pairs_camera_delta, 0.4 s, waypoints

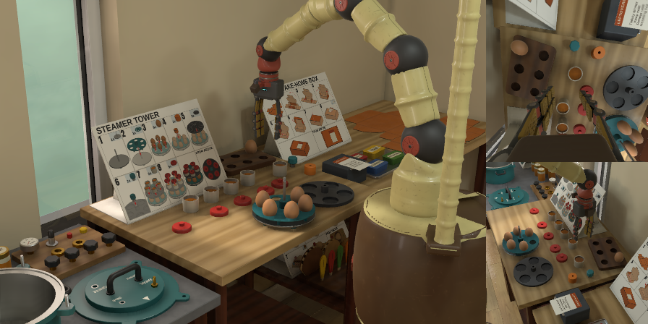R 83 -101 2402, 0 94 35, 84 19 -50, 55. Base. Camera 928, 0 -93 -36

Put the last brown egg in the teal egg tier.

position x=-46 y=-28 z=+154 rotation rx=+0.5 ry=+4.5 rz=+1.5 | base forward=+0 left=+0 turn_left=+0.0
